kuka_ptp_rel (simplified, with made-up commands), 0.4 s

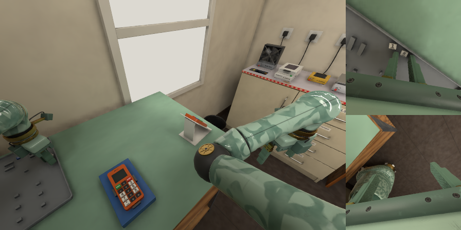R joints 73 -21 67 120 50 149 29, 402 -424 47, 0 0 -100, 2 -100 0, 110. L joints 76 50 -59 83 112 -119 -146, 576 354 22, 0 0 -100, -56 -83 0, 22. Torso joints 218. Base. Camera 204 -18 462, 75 -17 -63, -21 -98 0

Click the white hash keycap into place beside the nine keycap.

L: PTP_REL {A1 -0.25, A2 -0.03, A3 0.02, A4 -0.12, A5 -0.27, A6 0.25, A7 -0.28}
L: GRIP(0.0)
